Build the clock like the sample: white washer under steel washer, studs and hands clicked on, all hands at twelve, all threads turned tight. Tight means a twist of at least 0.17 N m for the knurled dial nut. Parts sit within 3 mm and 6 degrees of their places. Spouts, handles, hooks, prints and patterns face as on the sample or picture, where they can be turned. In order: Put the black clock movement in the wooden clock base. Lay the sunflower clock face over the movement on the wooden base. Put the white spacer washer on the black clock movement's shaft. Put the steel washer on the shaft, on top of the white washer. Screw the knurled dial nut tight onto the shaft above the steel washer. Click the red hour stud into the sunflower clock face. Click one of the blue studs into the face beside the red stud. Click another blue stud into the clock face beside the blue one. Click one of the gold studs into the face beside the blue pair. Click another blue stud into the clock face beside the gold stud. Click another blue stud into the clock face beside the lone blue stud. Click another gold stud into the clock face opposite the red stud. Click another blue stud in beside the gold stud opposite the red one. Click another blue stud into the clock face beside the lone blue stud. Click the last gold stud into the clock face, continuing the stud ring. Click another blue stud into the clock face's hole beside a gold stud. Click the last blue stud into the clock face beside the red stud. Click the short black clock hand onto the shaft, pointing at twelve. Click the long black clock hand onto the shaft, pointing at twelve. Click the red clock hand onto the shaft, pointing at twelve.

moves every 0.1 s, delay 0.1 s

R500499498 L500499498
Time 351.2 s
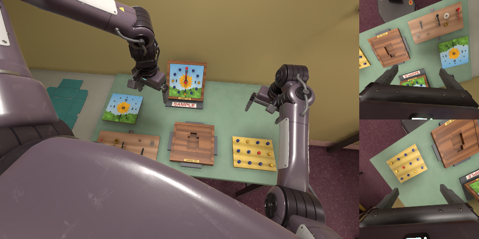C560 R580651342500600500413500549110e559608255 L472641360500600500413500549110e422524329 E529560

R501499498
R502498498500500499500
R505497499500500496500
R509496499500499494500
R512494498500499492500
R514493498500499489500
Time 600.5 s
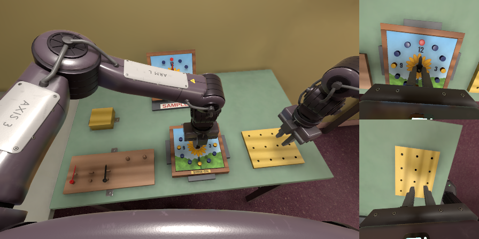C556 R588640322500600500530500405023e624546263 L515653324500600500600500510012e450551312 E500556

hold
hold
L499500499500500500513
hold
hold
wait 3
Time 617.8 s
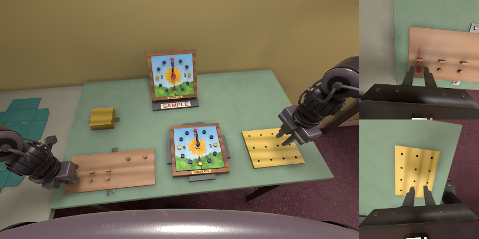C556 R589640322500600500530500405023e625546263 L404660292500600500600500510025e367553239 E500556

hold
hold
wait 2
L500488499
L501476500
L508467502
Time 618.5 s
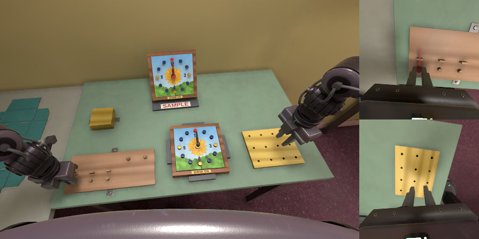C556 R589640322500600500530500405023e625546263 L404658292500600500600500510012e367553238 E500556

L517465504
L531474508
L544487512
L550495514500501500500
L551497514
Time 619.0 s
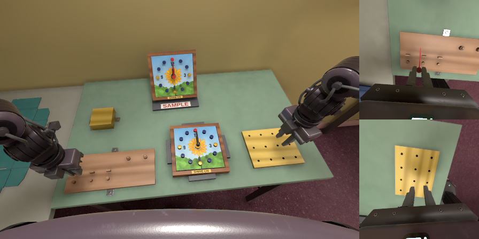C556 R589640322500600500530500405023e625546264 L417644296500600500599500510012e368551248 E500556

L551497514500501500500
L551498513
L551498513500501499500
L551498514
L550497514
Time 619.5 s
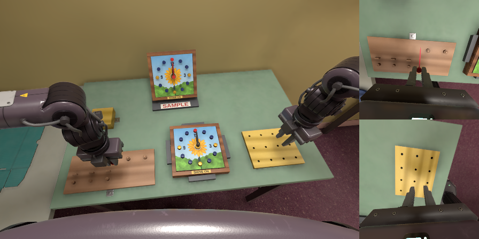C556 R589640322500600500530500405023e625546263 L446643304500600500600500508012e381547282 E500556

L550498513e546496542
L550498514501501500500e547495537
L549497514e548496531
L550497513500501499500e551491526
L550497514e551491521
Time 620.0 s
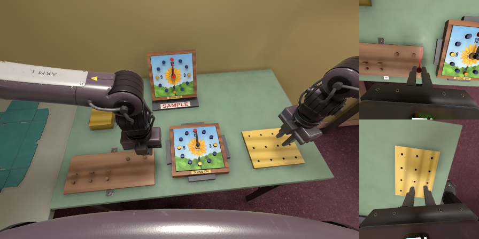C556 R588640322500600500530500405023e625546263 L477641313500600500600500507012e412544306 E500556

L549498514501501499500e549498516
L549498514e549502512
L549497514500501500500e552495508
L547499513e553492504
L540504511
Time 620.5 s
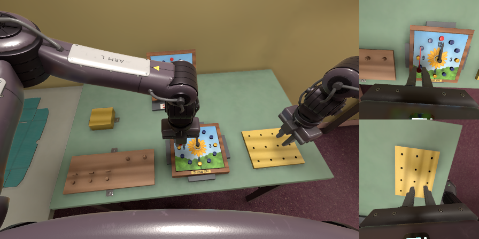C556 R588639322500600500530500405023e625546262 L504640321500600500600500505012e440541312 E500556

L530511508
L516516504
L504515501
L499509499
hold
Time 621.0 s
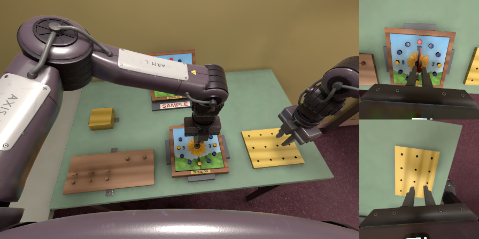C556 R588640322500600500530500405023e624546263 L516647324500600500600500505012e449546312 E500556

hold
hold
hold
hold
L497499500
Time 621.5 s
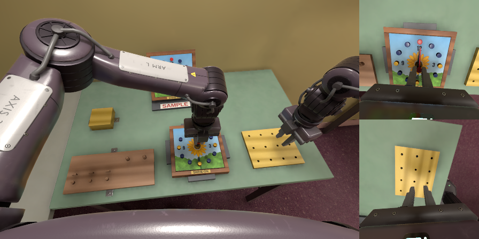C556 R588640322500600500530500405023e624546263 L516647324500600500600500505012e450546312 E500556

hold
hold
hold
L499502498
L499504498
L499505499
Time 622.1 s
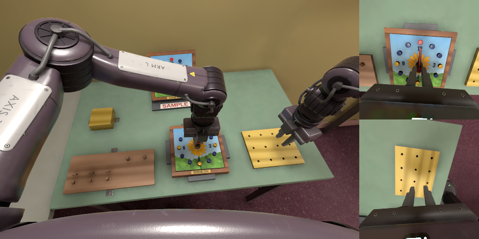C556 R588640322500600500530500405023e624546263 L515648324500600500600500505012e449546312 E500556

L499504499
L499503499
L499503499
hold
hold
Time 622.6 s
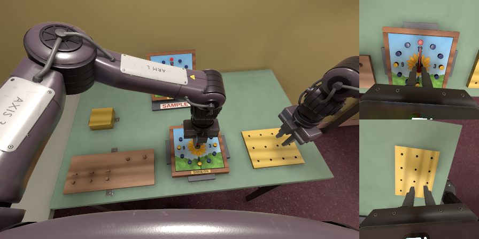C556 R588640322500600500530500405023e624546263 L515650324500600500600500505012e450548312 E500556

L499505499
L499509499
L499512499
L499515499
L499516499
L499518499
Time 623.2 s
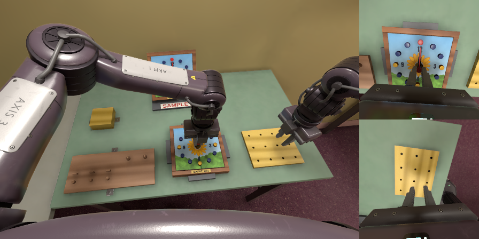C556 R588640323500600500530500405023e625546265 L516650326500600500600500505012e451549313 E500556

hold
L499517499
L499513499
L499508499
L499504499
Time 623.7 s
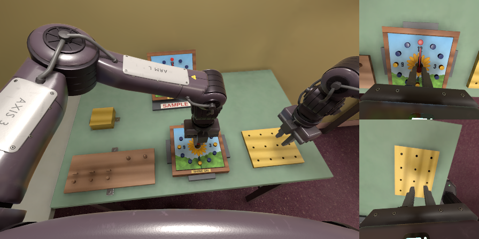C556 R588640323500600500530500405023e624546264 L516650325500600500600500505012e451548313 E500556

L499501499
L499500499
hold
hold
hold
L499500499500501500510
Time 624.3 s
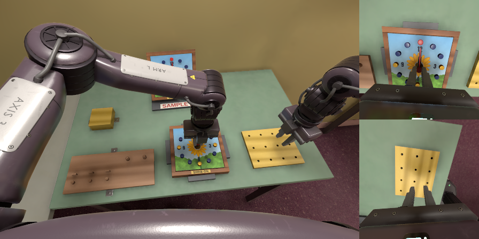C556 R588640322500600500530500405023e624546263 L515650324500600500600500505012e450548312 E500556

hold
hold
hold
hold
hold
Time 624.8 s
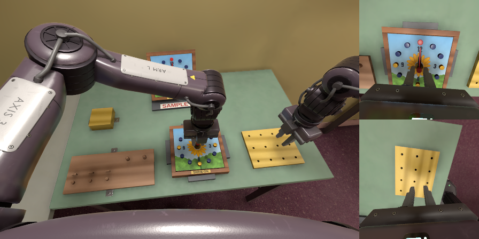C556 R588640322500600500530500405023e624546263 L515650324500600500600500504022e450548312 E500556

hold
hold
L497488499500500499538
L492478498
L478476498501499500500
L463479496500498500500e466484499
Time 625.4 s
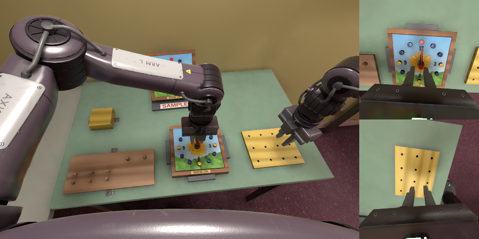C556 R588640322500600500530500405023e624546263 L511643324500600501600499505022e443544312 E500556

L453484495500498500500e457486497
L448488495500498500500e454488493
L447489495500498500500
L448489495500498501500
L453490495
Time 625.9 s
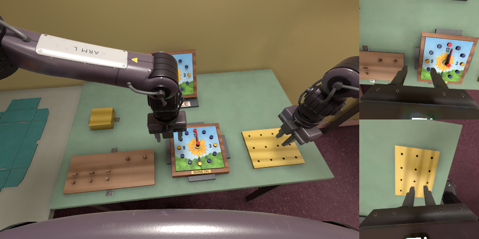C556 R588640322500600500530500405023e625546262 L484636322500600501600499509060e417536307 E500556

L458491496499499500500
L466493496499499500500
L475495497
L487497498
hold
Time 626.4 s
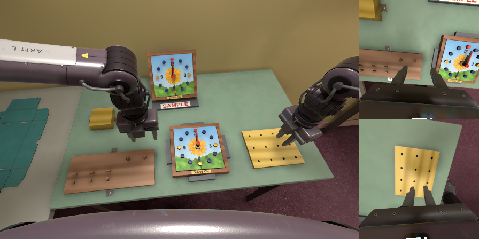C556 R589640322500600500530500405023e625546263 L468632321501600500599499510060e403535300 E500556

hold
hold
L499500499
hold
hold
L499500499
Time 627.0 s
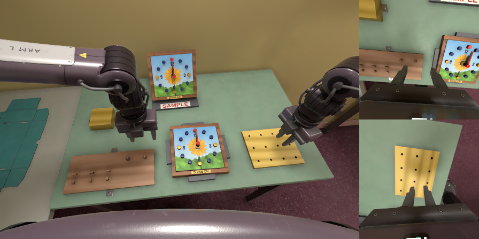C556 R588640322500600500530500405023e625546263 L468632321500600500600500510060e403535300 E500556

hold
hold
L499500499
hold
hold
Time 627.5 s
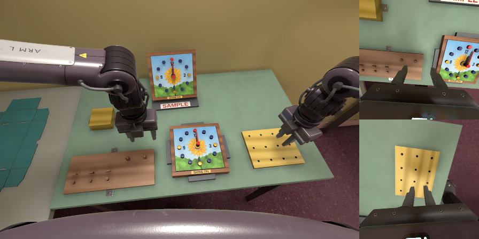C556 R588640322500600500530500405023e625546263 L468632321500600500600500510060e403535300 E500556

hold
hold
hold
hold
hold
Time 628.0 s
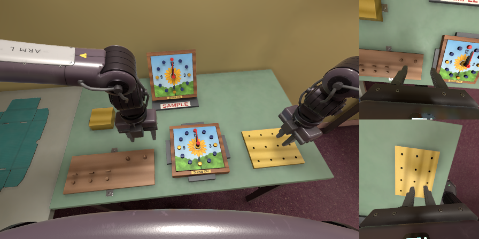C556 R588640322500600500530500405023e625546263 L468633321500600500600500510060e403535300 E500556

done
